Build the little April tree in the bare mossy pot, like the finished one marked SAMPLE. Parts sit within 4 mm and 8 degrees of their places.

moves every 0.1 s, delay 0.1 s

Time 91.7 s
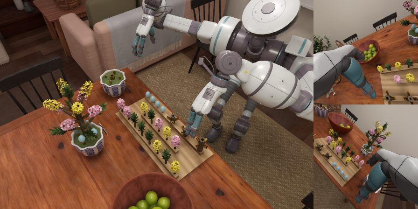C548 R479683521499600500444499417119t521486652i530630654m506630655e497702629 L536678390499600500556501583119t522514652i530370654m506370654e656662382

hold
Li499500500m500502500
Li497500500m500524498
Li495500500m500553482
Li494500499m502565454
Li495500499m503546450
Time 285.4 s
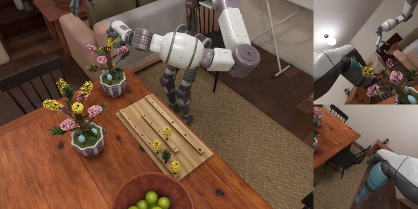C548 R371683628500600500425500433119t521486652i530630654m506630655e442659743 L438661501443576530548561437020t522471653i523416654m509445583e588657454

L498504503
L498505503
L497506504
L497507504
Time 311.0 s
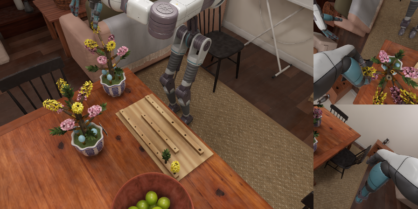C548 R371683628500600500425500433119t521486652i530630654m506630655e442659743 L410661538486580442526447419021t522471653i522415655m509445583e501619473

L504509495
L504508495
L502505497
hold
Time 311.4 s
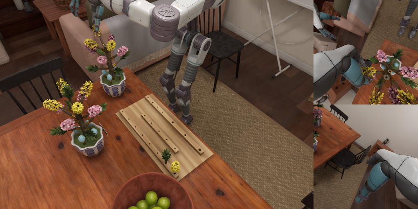C548 R371683628500600500425500433119t521486652i530630654m506630655e442659743 L411665536486580442526447419021t521471653i523415654m509445583e503621471

hold
L500501500
hold
Lt501497500i500503500
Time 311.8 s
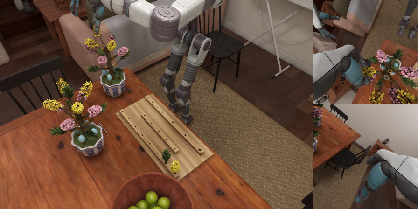C548 R371683628500600500425500433119t521486652i530630654m506630655e442659743 L411665536486580442526447420020t521471653i523416654m509445583e503621471

Lt500499500i500501500
Lt500501500i500499500
hold
Lt500501500i500499500
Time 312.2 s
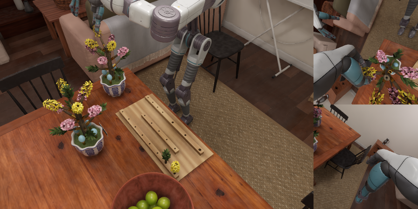C548 R371683628500600500425500433119t521486652i530630654m506630655e442659743 L411665536486580442526447420022t521472653i522414655m509445583e503621471

Lt500501500i500499500
Lt500504500i499496500
hold
Li499497500m500500502
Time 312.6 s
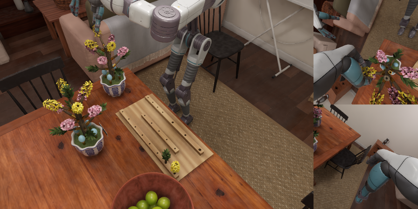C548 R371683628500600500425500433119t521486652i530630654m506630655e442659743 L411665536486580442526447419026t521474653i522411655m509445583e503621471

Li500498500
Lm500501504
Li500499500m500501506
L499497502i500498500m500501506
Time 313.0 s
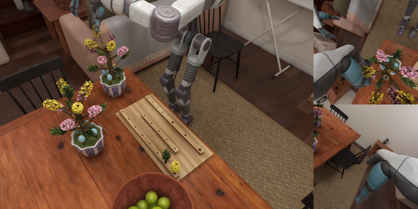C548 R371683628500600500425500433119t521486652i530630654m506630655e442659743 L411665536486580442526447419029t521476653i522409655m509446587e503621471

L494487507t500504500i499495500e493489506
L489474510500499501500m500500502
L487462506501496501500i500497500
L491460496501494502500i500499500
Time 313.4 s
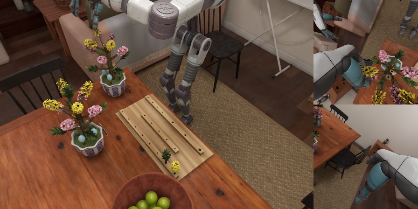C548 R371683628499600500425500433119t521486652i530630654m506630655e442659743 L408657538486580442528447420034t521479653i521404655m509446592e499615474

L502470475502493503500m500500501
L514485456502493503500e531496476
L521499446502492502500e540504471
L523504446502491503500e543508472
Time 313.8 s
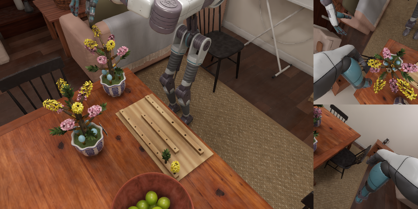C548 R371684628500600500425500433119t521486652i530630654m506630655e442659743 L411647527489582443538450422035t521480653i521404655m509446593e510613467

L523508449502491503500e545511473
L523512452502491503500e545513475
L523513453502491503500e546514478
L524513452503491503500e547513481
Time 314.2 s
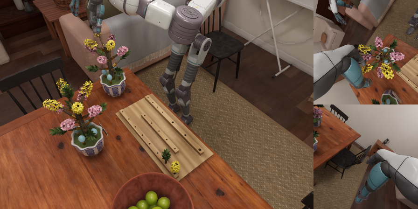C548 R371683628500600500425500433119t521486652i530630654m506630655e442659743 L421651505493583445550455426035t521480653i521404655m509446593e530618457

L525515451503490503500
L525518451503490503500
L524517452502489503500
L524517453502489504500
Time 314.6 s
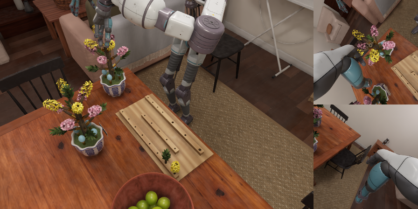C548 R372683628500600500425499433119t521486652i530630654m506630655e442659743 L432658484497585448562461432035t521480653i521404655m509446593e550624451

L524518455503490504500e547510492
L525519454503490504500
L526518454502489504500
L526520454502489504500
